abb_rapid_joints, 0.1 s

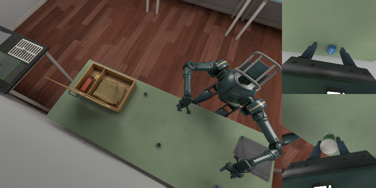R joints 110 20 -102 76 -70 89 -35, 522 -81 980, 1 0 -100, 100 0 1, 47. L joints 82 80 -78 93 74 -76 40, 492 527 912, 36 18 -92, -45 89 0, 75. Torso joints 309. Base. Camera 1017 121 2235, -18 -36 -91, -88 48 -1
T_ROB_R: MoveAbsJ [110.2,19.7,-102.3,76.4,-70.5,89.2,-35.5], vmax, fine, tool0;
T_ROB_R: g_MoveTo 47.1;
T_ROB_L: MoveAbsJ [82.5,80.5,-78.1,92.6,73.9,-76.0,40.2], vmax, fine, tool0;
T_ROB_L: g_MoveTo 75.4;
Set_torso [309.1];
Set_base [0.0,0.0,0.0];

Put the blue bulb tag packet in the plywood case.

T_ROB_R: MoveAbsJ [110.2,19.7,-102.3,76.4,-70.4,89.3,-35.5], vmax, fine, tool0;
T_ROB_R: g_MoveTo 44.6;
T_ROB_L: MoveAbsJ [81.4,76.1,-77.9,81.9,74.4,-73.1,34.1], vmax, fine, tool0;
Set_base [0.1,0.0,0.0];
